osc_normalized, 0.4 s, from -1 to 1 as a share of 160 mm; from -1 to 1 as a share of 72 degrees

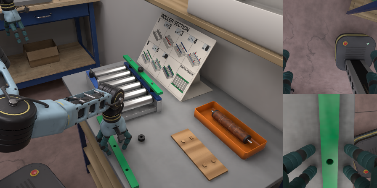R 305 -466 816, 0 0 -100, -94 33 0, 40, tips 18 -28 131, 19 28 131, -19 28 131, -19 -28 131. L 329 290 993, 0 0 -100, 0 -100 0, 112, tips 19 66 131, 19 -66 131, -19 -66 131, -19 66 131. Base. Camera -52 -954 1482, 57 57 -59, 71 -71 0

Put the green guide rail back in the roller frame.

[0.000, 0.000, 0.000, 0.000, 0.000, 0.000, 0.90, 0.000, 0.088, -0.007, 0.000, -0.083, -0.006, 0.000, -0.091, -0.004, 0.000, 0.090, -0.006, 0.000, 0.000, 0.000, 0.000, 0.000, 0.000, -1.00, 0.000, 0.000, 0.000, 0.000, 0.000, 0.000, 0.000, 0.000, 0.000, 0.000, 0.000, 0.000, 0.000, 0.000, 0.000]
